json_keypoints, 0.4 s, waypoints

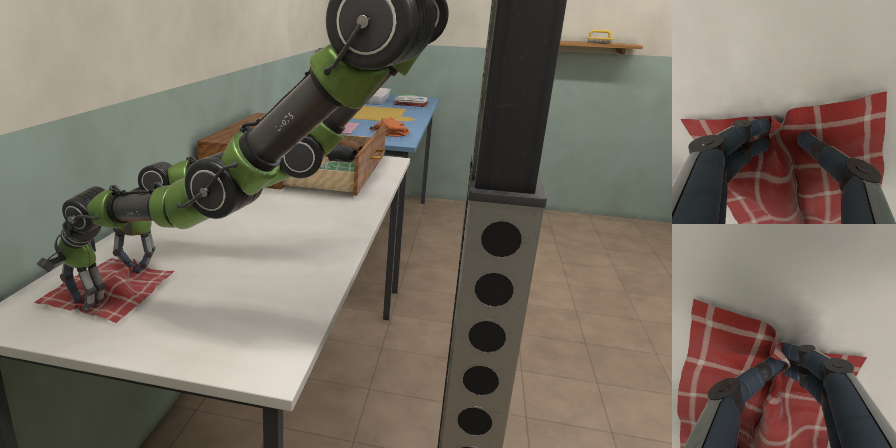R 711 -102 17, 1 0 -100, -95 -31 -1, 0, tips 0 -8 146, 12 6 147, -12 5 147. L 727 80 17, -1 1 -100, 94 -33 -2, 29, tips 0 23 145, 12 -24 146, -12 -23 146. Base. Camera -42 1012 642, 21 -91 -37, -97 -23 3
{"right": {"points": [710.4, -102.4, 137.4, 720.6, -99.3, 17.5, 701.6, -105.4, 17.4], "thumb": [0.0, -8.1, 145.6], "index": [11.5, 5.9, 146.9], "middle": [-11.5, 5.3, 147.0]}, "left": {"points": [728.3, 78.8, 136.8, 749.7, 71.3, 16.4, 703.3, 87.8, 17.2], "thumb": [0.0, 23.1, 144.7], "index": [11.5, -23.5, 146.3], "middle": [-11.5, -23.0, 146.4]}, "base": [0.0, 0.0, 0.000]}

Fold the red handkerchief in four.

{"right": {"points": [709.6, -102.3, 133.4, 719.4, -99.1, 13.5, 700.1, -105.3, 13.4], "thumb": [0.0, 3.6, 140.2], "index": [11.5, -2.2, 143.6], "middle": [-11.5, -3.4, 143.6]}, "left": {"points": [723.1, 78.5, 133.0, 738.1, 73.4, 12.6, 703.3, 85.7, 13.4], "thumb": [0.0, 17.0, 145.2], "index": [11.5, -16.6, 146.3], "middle": [-11.5, -14.6, 146.5]}, "base": [0.0, -0.2, 0.000]}
